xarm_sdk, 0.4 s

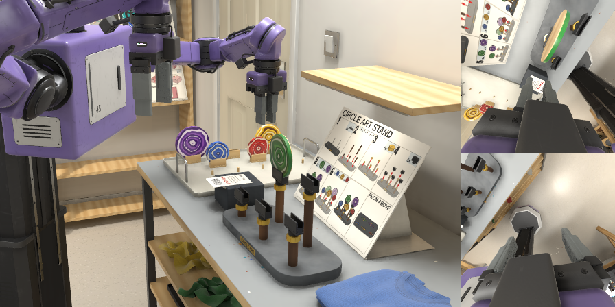R 335 -255 429, 0 0 -100, 0 -100 0, 94. L 447 250 282, -1 1 -100, -67 -74 -1, 24. Base. Camera 707 -1243 665, -22 93 -30, 97 23 0
right.set_servo_cartesian([335.3, -254.7, 429.4, -179.9, 0.0, 0.0])
right.set_gripper_position(850)
left.set_servo_cartesian([447.3, 250.3, 281.8, -179.7, 0.8, -42.1])
left.set_gripper_position(217)
base.move(0.0, 0.0, 0.0)

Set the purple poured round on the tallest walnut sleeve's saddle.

right.set_servo_cartesian([335.6, -255.0, 429.4, -180.0, 0.0, 0.0])
left.set_servo_cartesian([364.6, 356.2, 252.7, -180.0, 3.1, -21.7])
